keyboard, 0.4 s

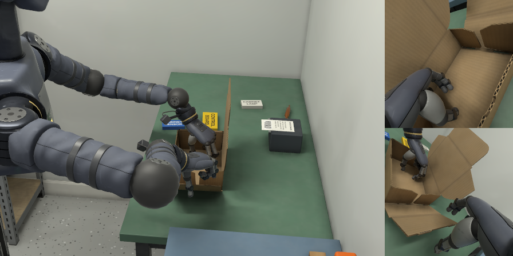R 39 866 1174, 24 96 10, 67 -24 70, 74, tips 15 3 127, 24 92 126, 6 93 126, -10 40 66, -21 39 59. L 47 968 1446, 0 100 2, -84 0 54, 39, tips 14 -20 124, 23 -72 125, 6 -74 125, -10 -41 65, -21 -39 59. Base. Camera 1785, 1 50 86, 100 -2 0

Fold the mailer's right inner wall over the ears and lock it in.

R> a3 f10 s12 i4 e14 l4 x10 thumb 0 1 0 index 0 -3 0 middle 0 -3 0
